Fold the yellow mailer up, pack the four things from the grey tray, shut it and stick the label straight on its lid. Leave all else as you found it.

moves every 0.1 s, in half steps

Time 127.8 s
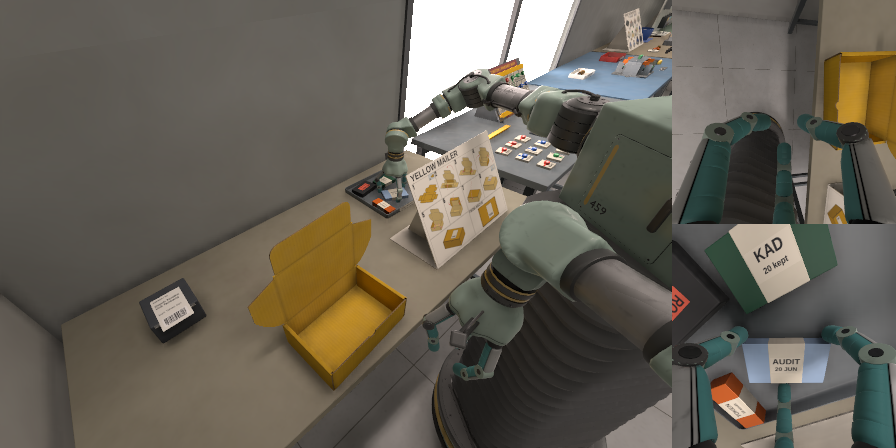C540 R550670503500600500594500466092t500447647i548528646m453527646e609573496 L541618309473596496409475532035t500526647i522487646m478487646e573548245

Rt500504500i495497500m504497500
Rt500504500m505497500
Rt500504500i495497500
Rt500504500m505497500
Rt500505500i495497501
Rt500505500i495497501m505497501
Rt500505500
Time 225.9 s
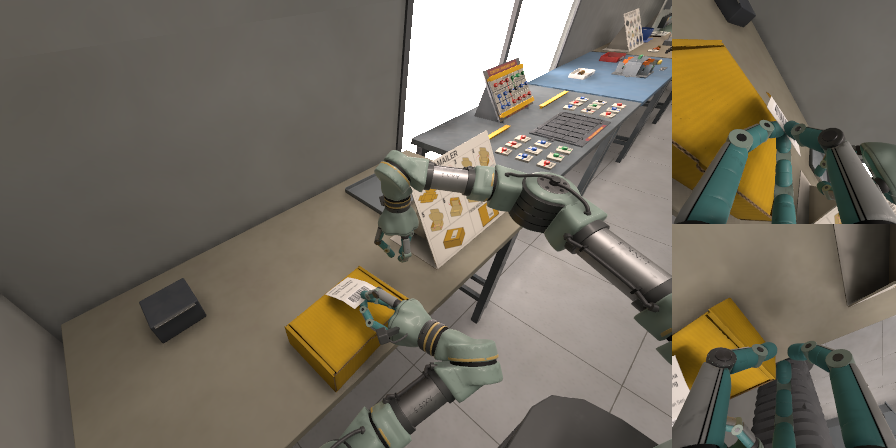C540 R534641387508600494596491473011t500484644i510506643m489506643e595587364 L510637350432521571486402515000t500508646i506496646m494496646e495647273

Ri508505504
Rm492505504
hold
hold
R499496494 L497498496
hold
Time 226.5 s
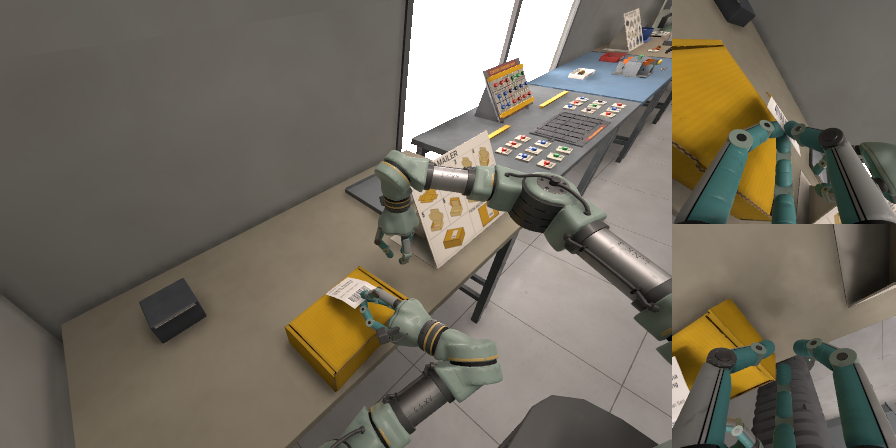C540 R534641387508600494596491473026t500479647i518511647m482511647e595587364 L510637350432521571486402515000t500508646i506496646m494496646e494647273

hold
hold
hold
R465498473502514502500 L499516496500494500500
R429500451505530503500 L499534496498490500500
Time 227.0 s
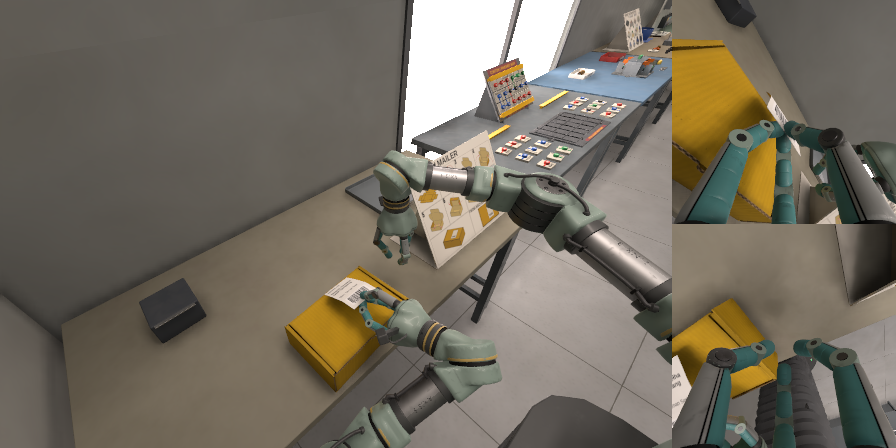C540 R532641386507600494595491470026t500479647i518511647m482511647e594587364 L510638350431521570486402515000t500508646i506496646m494496646e494647273

R395502432507540505500 L501544496498490498500
R384502426507546505500 L501540494495494497500
R382502422507546505500 L503532493490498491500
R384502422507548507500 L505526491483500485500
R384502422507548507500 L507522491478500477500
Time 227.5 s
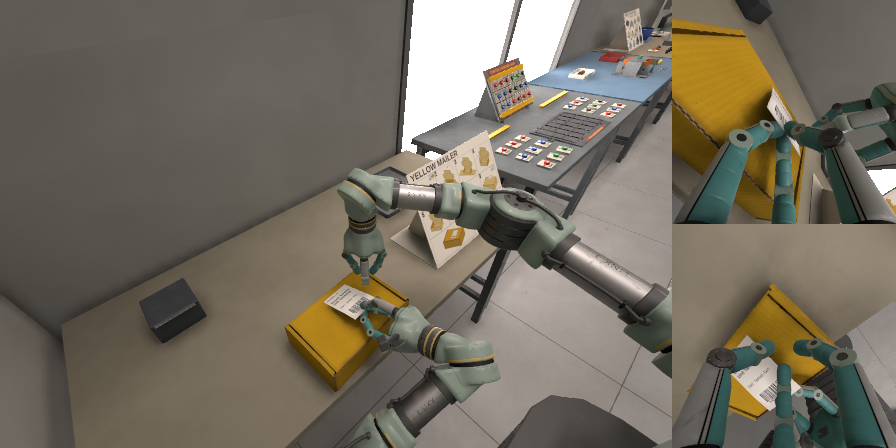C540 R509642372503600498581496442026t500479647i518511647m482511647e577590356 L510646349430529566480404521000t500508646i506496646m494496646e498652272

R392506425507546507500 L507516493476500476500
R429520437505532505500e434530454 L505510495481500481500
R468536455503518504500 L503504495
R498542476
R506540489
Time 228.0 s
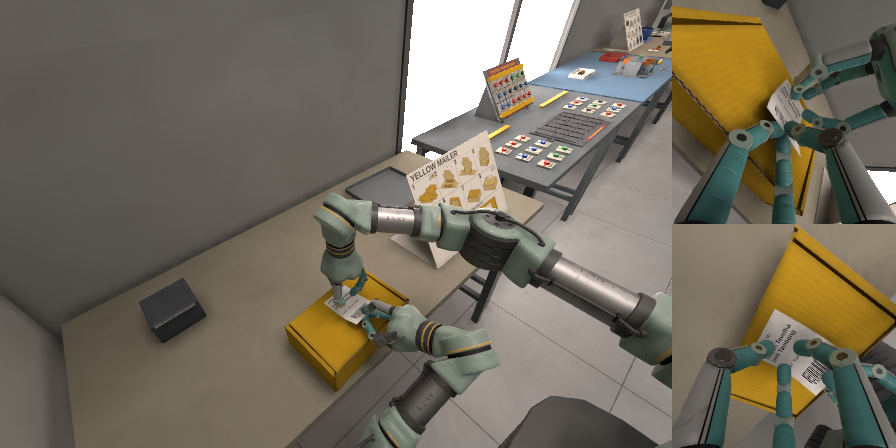C540 R497647362500600500570500429026t500479647i518511647m482511647e567595349 L511649349434542562471409530000t500508646i506496646m494496646e503656272

R505536495
R503532495 Lt500493497i492505495m507504496
R501522496 Lt500498499i497502499m502502499
L500494498t500501500i501500500m499500500
Lt500502500i502500500m498500500
